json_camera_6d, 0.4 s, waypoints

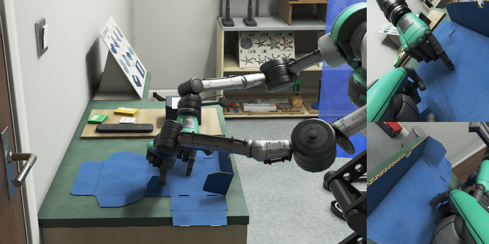R 14 120 1598, -11 93 34, 1 35 -94, 68, tips 16 -10 122, 15 102 124, 7 44 74, -10 40 66, -21 39 60. L -55 145 1493, -20 83 51, -1 52 -85, 28, tips 16 -17 107, 16 -76 107, 6 -43 74, -10 -40 66, -22 -39 60. Base. Camera 682, -1 -94 -35
{"right": {"position": [0.014, 0.120, 1.598], "rotation": [0.993, 0.105, 0.046, 0.007, 0.345, -0.938], "gripper": 0.068, "thumb": [0.016, -0.010, 0.122], "index": [0.015, 0.102, 0.124], "middle": [0.007, 0.044, 0.074], "ring": [-0.010, 0.040, 0.066], "little": [-0.021, 0.039, 0.060]}, "left": {"position": [-0.055, 0.145, 1.493], "rotation": [0.980, 0.174, 0.097, -0.008, 0.523, -0.852], "gripper": 0.028, "thumb": [0.016, -0.017, 0.107], "index": [0.016, -0.076, 0.107], "middle": [0.006, -0.043, 0.074], "ring": [-0.010, -0.040, 0.066], "little": [-0.022, -0.039, 0.060]}, "base": [0.000, 0.000, 0.000]}

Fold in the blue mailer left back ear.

{"right": {"position": [0.014, 0.107, 1.598], "rotation": [0.995, 0.092, 0.041, 0.004, 0.373, -0.928], "gripper": 0.062, "thumb": [0.016, -0.010, 0.123], "index": [0.018, 0.091, 0.127], "middle": [0.007, 0.044, 0.074], "ring": [-0.010, 0.040, 0.066], "little": [-0.022, 0.039, 0.060]}, "left": {"position": [-0.057, 0.156, 1.503], "rotation": [0.980, 0.176, 0.098, -0.009, 0.526, -0.851], "gripper": 0.029, "thumb": [0.016, -0.016, 0.107], "index": [0.017, -0.077, 0.107], "middle": [0.006, -0.044, 0.074], "ring": [-0.010, -0.041, 0.066], "little": [-0.021, -0.039, 0.059]}, "base": [0.000, 0.000, 0.000]}
